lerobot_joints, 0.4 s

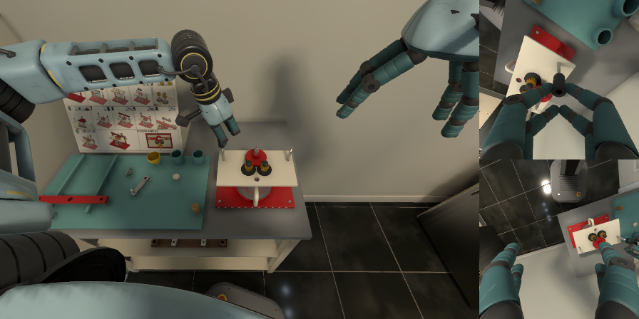R joints 152 29 -120 94 -38 95 142, 403 -118 420, 0 0 -100, 0 100 0, 112, tips 19 -66 131, 19 66 131, -19 66 131, -19 -66 131. L joints 113 55 -106 113 -80 74 104, 475 172 225, 18 -18 -97, 68 74 0, 14, tips 19 15 131, 19 -15 131, -19 -7 128, -19 7 128. Torso joints 731. Base. Camera 126 24 585, 60 19 -78, 30 -95 0
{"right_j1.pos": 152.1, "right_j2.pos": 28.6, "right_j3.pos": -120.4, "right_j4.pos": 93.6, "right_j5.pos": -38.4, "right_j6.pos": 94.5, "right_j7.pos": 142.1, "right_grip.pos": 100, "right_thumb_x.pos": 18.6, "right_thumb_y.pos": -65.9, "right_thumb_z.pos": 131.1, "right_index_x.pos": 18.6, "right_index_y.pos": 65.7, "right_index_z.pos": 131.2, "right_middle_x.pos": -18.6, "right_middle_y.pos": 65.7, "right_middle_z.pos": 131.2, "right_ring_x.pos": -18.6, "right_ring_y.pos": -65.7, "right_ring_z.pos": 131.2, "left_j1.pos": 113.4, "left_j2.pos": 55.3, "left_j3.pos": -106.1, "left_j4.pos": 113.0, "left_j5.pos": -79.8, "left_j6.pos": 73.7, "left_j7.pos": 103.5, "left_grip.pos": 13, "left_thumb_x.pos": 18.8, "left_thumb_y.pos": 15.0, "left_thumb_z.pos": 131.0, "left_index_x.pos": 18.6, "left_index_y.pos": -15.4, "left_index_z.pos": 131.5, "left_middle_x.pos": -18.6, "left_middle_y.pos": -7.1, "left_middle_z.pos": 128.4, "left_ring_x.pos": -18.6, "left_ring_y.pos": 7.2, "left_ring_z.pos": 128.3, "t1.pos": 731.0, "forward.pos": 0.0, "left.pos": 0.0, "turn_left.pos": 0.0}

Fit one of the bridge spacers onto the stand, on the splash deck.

{"right_j1.pos": 152.1, "right_j2.pos": 28.6, "right_j3.pos": -120.3, "right_j4.pos": 93.6, "right_j5.pos": -38.4, "right_j6.pos": 94.5, "right_j7.pos": 142.1, "right_grip.pos": 100, "right_thumb_x.pos": 18.6, "right_thumb_y.pos": -65.8, "right_thumb_z.pos": 131.2, "right_index_x.pos": 18.6, "right_index_y.pos": 65.7, "right_index_z.pos": 131.2, "right_middle_x.pos": -18.6, "right_middle_y.pos": 65.7, "right_middle_z.pos": 131.2, "right_ring_x.pos": -18.6, "right_ring_y.pos": -65.7, "right_ring_z.pos": 131.2, "left_j1.pos": 110.8, "left_j2.pos": 54.7, "left_j3.pos": -107.5, "left_j4.pos": 113.1, "left_j5.pos": -82.2, "left_j6.pos": 71.2, "left_j7.pos": 104.1, "left_grip.pos": 0, "left_thumb_x.pos": 18.8, "left_thumb_y.pos": 8.9, "left_thumb_z.pos": 129.1, "left_index_x.pos": 18.6, "left_index_y.pos": -5.5, "left_index_z.pos": 128.2, "left_middle_x.pos": -18.6, "left_middle_y.pos": -5.8, "left_middle_z.pos": 127.9, "left_ring_x.pos": -18.6, "left_ring_y.pos": 6.0, "left_ring_z.pos": 127.9, "t1.pos": 731.0, "forward.pos": -0.2, "left.pos": 0.0, "turn_left.pos": 0.0}
